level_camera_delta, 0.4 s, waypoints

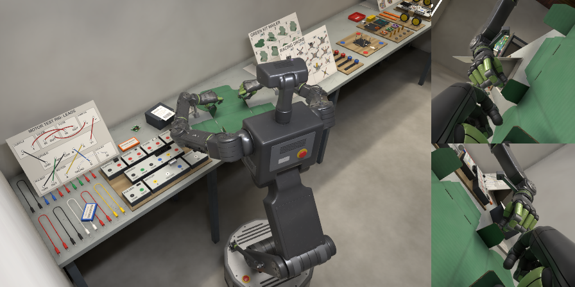R 106 1302 1710, -57 82 8, -74 -47 -48, 12, tips 19 28 108, 17 66 108, 6 44 74, -10 40 66, -22 39 59. L -36 1302 1653, 34 82 46, -87 46 -18, 11, tips 19 -28 107, 17 -66 107, 6 -44 74, -10 -41 66, -22 -39 60. Base. Camera 2212, -2 69 72, 100 3 0

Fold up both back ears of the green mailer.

R479527490500500500501t499498500i500500499m500500500r500500500l500500500 L522527508500500500501t499502501i500500501m500500500r500500499l500500500 B500500500
